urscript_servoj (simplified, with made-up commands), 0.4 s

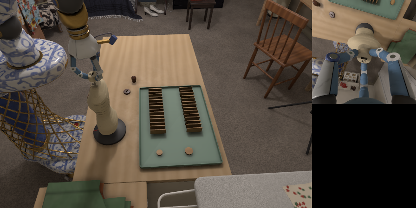R joints 20 28 -27 81 14 74 60, 456 -306 344, 1 1 -100, -30 -95 -2, 31, tips 0 -24 146, 21 11 146, -19 11 145. Torso joints 590. Base. Camera 638 -859 803, 4 66 -75, 100 -7 0
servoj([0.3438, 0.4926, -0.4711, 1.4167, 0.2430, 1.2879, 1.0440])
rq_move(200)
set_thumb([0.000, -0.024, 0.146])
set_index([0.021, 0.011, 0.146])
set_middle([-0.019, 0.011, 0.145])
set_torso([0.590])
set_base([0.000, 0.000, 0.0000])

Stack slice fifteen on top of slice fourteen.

servoj([0.3595, 0.5189, -0.4583, 1.4398, 0.2617, 1.2580, 1.0122])
rq_move(226)
set_thumb([0.000, -0.012, 0.141])
set_index([0.008, 0.002, 0.139])
set_middle([-0.009, 0.003, 0.140])
